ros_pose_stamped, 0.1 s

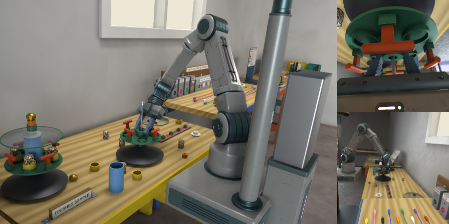R 465 12 127, -3 64 -77, -100 -5 0, 43. Base. Camera -296 884 570, 56 -78 -29, -80 -60 7
pose: {position: {x: 0.4654, y: 0.0115, z: 0.1267}, orientation: {x: -0.681, y: 0.648, z: 0.249, w: 0.235}}
gripper: {position: 0.0434}
base: {forward: 0.0000, left: 0.0000, turn_left: 0.000}

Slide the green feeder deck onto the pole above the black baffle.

pose: {position: {x: 0.4662, y: 0.0110, z: 0.1234}, orientation: {x: -0.681, y: 0.647, z: 0.248, w: 0.236}}
gripper: {position: 0.0328}
base: {forward: 0.0001, left: 0.0000, turn_left: 0.000}
